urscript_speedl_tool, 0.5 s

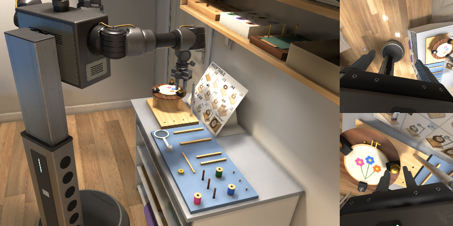R 96 759 1591, 0 100 0, 83 0 -55, 36. L -411 431 1727, 0 100 0, 99 0 -13, 110. Base. Camera 930, 2 50 87, 100 -5 0

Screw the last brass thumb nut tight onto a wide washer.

speedl(in_tool([-0.142, 0.041, 0.000, -0.01, 0.00, -1.10]), a=5) # right
rq_move(166) # right
speedl(in_tool([0.000, 0.000, 0.000, 0.00, 0.00, 0.00]), a=5) # left
rq_move(0) # left
set_base([0.000, 0.000, 0.000])
